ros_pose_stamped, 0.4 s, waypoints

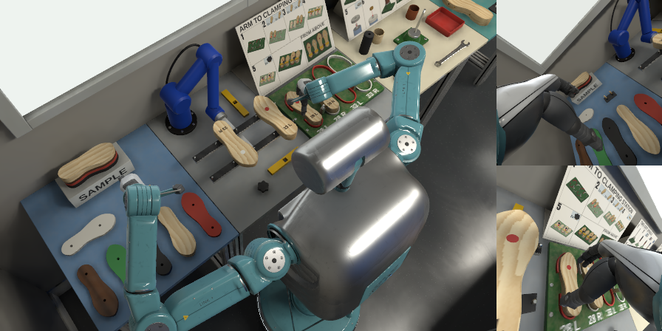R 470 -280 125, 1 2 -100, 81 -58 0, 77, tips 15 1 124, 21 93 126, 4 92 126. L 400 389 333, 0 0 -100, -100 0 0, 96, tips 15 12 123, 21 -106 124, 4 -106 125. Base. Camera -130 463 1345, 37 -31 -88, -64 -77 0
right_pose: {position: {x: 0.4696, y: -0.2796, z: 0.1250}, orientation: {x: -0.889, y: -0.457, z: -0.010, w: 0.004}}
right_gripper: {position: 0.0766}
right_thumb: {thumb_x: 0.0147, thumb_y: 0.0008, thumb_z: 0.1244}
right_index: {index_x: 0.0210, index_y: 0.0926, index_z: 0.1257}
right_middle: {middle_x: 0.0037, middle_y: 0.0922, middle_z: 0.1256}
left_pose: {position: {x: 0.4003, y: 0.3892, z: 0.3326}, orientation: {x: -0.707, y: 0.707, z: -0.001, w: 0.000}}
left_gripper: {position: 0.0960}
left_thumb: {thumb_x: 0.0152, thumb_y: 0.0120, thumb_z: 0.1231}
left_index: {index_x: 0.0212, index_y: -0.1057, index_z: 0.1242}
left_middle: {middle_x: 0.0041, middle_y: -0.1062, middle_z: 0.1253}
base: {forward: 0.0000, left: 0.0000, turn_left: 0.000}

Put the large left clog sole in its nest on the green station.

right_pose: {position: {x: 0.4660, y: -0.2501, z: 0.1432}, orientation: {x: -0.685, y: -0.729, z: -0.006, w: 0.004}}
right_thumb: {thumb_x: 0.0148, thumb_y: 0.0009, thumb_z: 0.1244}
right_index: {index_x: 0.0210, index_y: 0.0928, index_z: 0.1256}
right_middle: {middle_x: 0.0037, middle_y: 0.0924, middle_z: 0.1256}
left_pose: {position: {x: 0.3992, y: 0.3895, z: 0.3312}, orientation: {x: -0.707, y: 0.707, z: 0.000, w: 0.000}}
base: {forward: -0.0002, left: 0.0001, turn_left: 0.000}
